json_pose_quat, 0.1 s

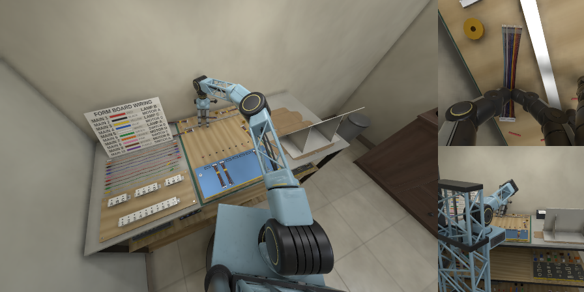R 875 429 32, 2 1 -100, -99 -11 -2, 0, tips 0 -12 176, 30 107 171, 0 8 178, -30 103 173. Base. Head 7 54. Camera 13 212 827, 59 7 -81, 12 -99 0
{"arm": {"position": [0.875, 0.429, 0.032], "rotation": [0.009, -0.744, 0.668, -0.005], "gripper": 0.000, "thumb": [0.000, -0.012, 0.176], "index": [0.030, 0.107, 0.171], "middle": [0.000, 0.008, 0.178], "ring": [-0.030, 0.103, 0.173]}, "base": [0.000, 0.000, 0.000], "head": [0.118, 0.938]}

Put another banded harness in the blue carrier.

{"arm": {"position": [0.875, 0.430, 0.044], "thumb": [0.000, 0.000, 0.171], "index": [0.030, 0.108, 0.170], "middle": [0.000, -0.009, 0.170], "ring": [-0.030, 0.098, 0.175]}}
